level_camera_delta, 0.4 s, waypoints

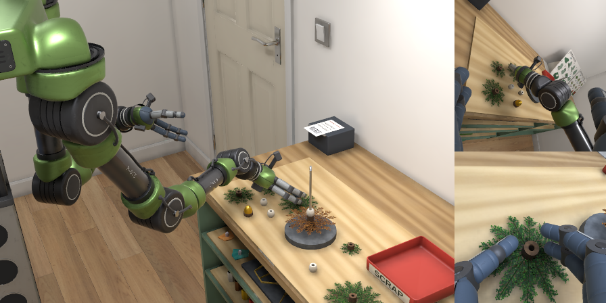R 147 969 1498, 83 54 -13, 7 -34 -94, 26, tips 0 -22 145, 12 20 146, -12 22 147. L -185 783 1624, 96 22 -15, 8 -77 -63, 126, tips 0 75 145, 12 -74 147, -12 -74 147. Base. Camera 1005, -3 48 88, 100 6 0

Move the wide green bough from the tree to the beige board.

R500470500500500500504t500499500i500502500m500500500 L500500500500500500500 B500500500
